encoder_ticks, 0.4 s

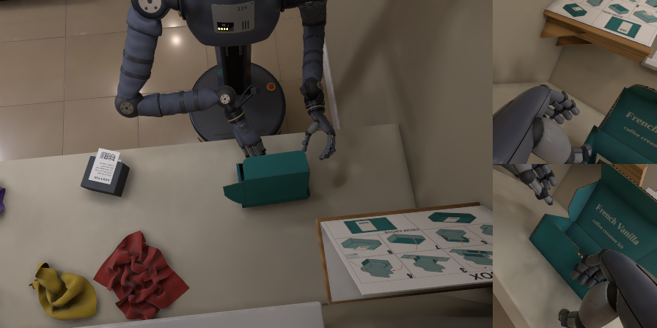R joints 45 27 -88 120 -9 -70 73, 439 43 37, 33 17 -93, 83 42 37, 48, tips 15 15 124, 21 78 126, 4 78 125, -12 79 122, -28 80 109. L joints -22 15 -4 126 -35 -21 110, 490 226 115, 82 -49 -31, -57 -75 -32, 48, tips 16 -16 124, 21 -78 126, 4 -78 125, -12 -78 121, -27 -81 109. Torso joints 708. Base. Camera 801 -30 1279, -24 2 -97, 10 100 0
2564,2358,1045,3415,1948,1255,2881,48,15,15,124,21,78,126,4,78,125,-12,79,122,-28,80,109,1797,2217,2004,3476,1652,1806,3296,48,16,-16,124,21,-78,126,4,-78,125,-12,-78,121,-27,-81,109,708,0,0,2048

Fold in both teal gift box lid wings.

2554,2419,1076,3472,1960,1280,2942,41,15,22,124,21,74,125,4,76,125,-12,72,121,-28,73,109,1814,2253,1983,3477,1660,1773,3283,38,15,-21,124,21,-73,126,4,-74,125,-12,-73,121,-27,-75,109,708,0,0,2048
